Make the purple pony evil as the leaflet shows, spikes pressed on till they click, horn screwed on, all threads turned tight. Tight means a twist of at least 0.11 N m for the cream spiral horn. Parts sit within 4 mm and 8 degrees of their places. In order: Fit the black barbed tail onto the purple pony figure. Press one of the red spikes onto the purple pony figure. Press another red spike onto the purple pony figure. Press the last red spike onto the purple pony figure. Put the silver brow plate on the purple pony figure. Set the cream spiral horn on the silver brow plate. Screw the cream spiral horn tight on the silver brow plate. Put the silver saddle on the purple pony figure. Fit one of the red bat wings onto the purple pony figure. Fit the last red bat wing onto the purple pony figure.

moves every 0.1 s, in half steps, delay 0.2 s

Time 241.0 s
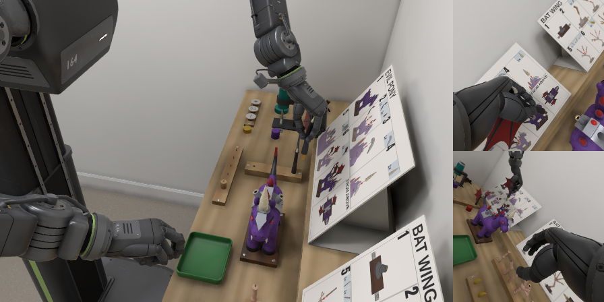C538 R479629349533594510590466527030t513518604i520560605m505561605r492534555l482532550e400546302 L549621423499600491414504551000t514466604i518452606m502454605r490459601l477458592e512530495

L497532464515514540500e518564458
L515546446510522537500e520600451
L530554434505526534500e517620438
L532560434502528532500
L520562443501524527500
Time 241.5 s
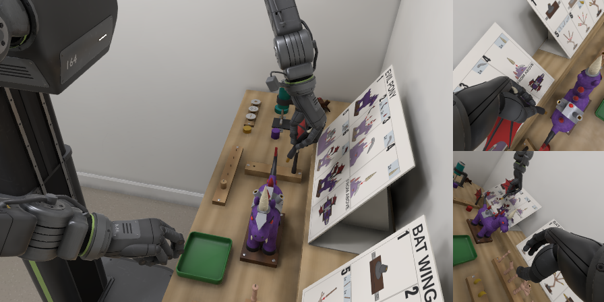C538 R479629349533594510590466527030t513518604i520560605m505561605r492534555l482532550e400546302 L544624422472596507417472549000t514466604i518452606m502454605r490459601l477458592e514535487

L503562458499518519500
L490556478499512511500
L484544494
L486528504
hold
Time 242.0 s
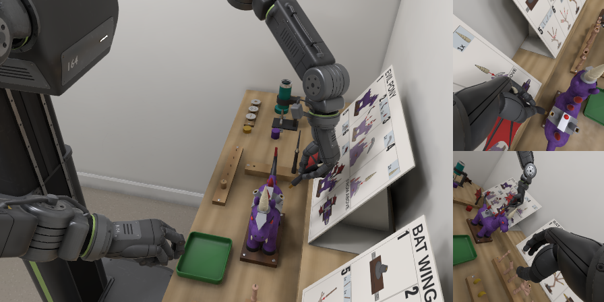C538 R479629348533594510590466527030t513518604i520560605m505561605r492534555l482532550e400546302 L548637410455588516434455561000t514466604i518452606m502454605r490459601l477458592e514555474

hold
hold
hold
hold
hold
L499498504
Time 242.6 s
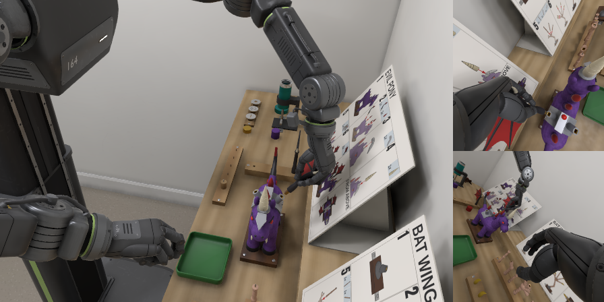C538 R479629349533594510590466527030t513518604i520560605m505561605r492534555l482532550e400546302 L546641410455588516435455561000t514466604i518452606m502454605r490459601l477458592e514558474

L498498507
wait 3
L497500503
L495502503
L495504503
L493504504
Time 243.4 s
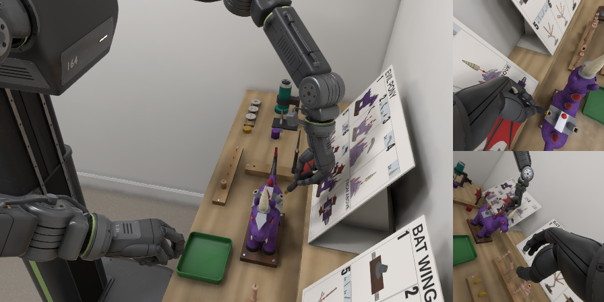C538 R479629349533594510590466527030t513518604i520560605m505561605r492534555l482532550e400546302 L546641411455588516435455561000t514466604i518452606m502454605r490459601l477458592e514558474

L493504504
L493506504
L493508504
L491510504
L489512505
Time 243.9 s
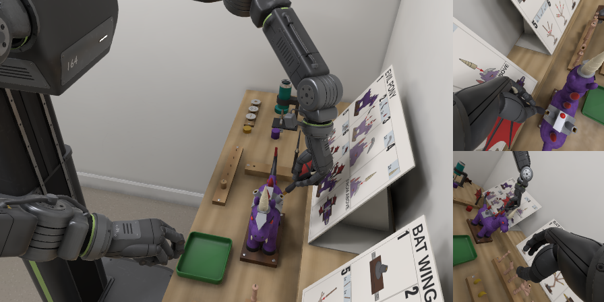C538 R479629349533594510590466527030t513518604i520560605m505561605r492534555l482532550e400546302 L545642411455588516435455561000t514466604i518452606m502454605r490459601l477458592e514558475

L489514505
L489514505
L489514505
L489512505
L491510504
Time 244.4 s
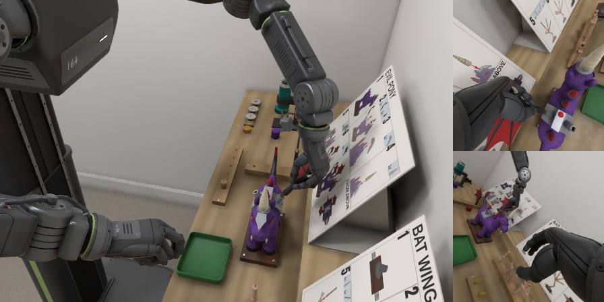C538 R479629349533594510590466527030t513518604i520560605m505561605r492534555l482532550e400546302 L544645411455588516435456561000t514466604i518452606m502454605r490459601l477458592e514559475

L493506504
hold
hold
hold
Li499513495m501505497
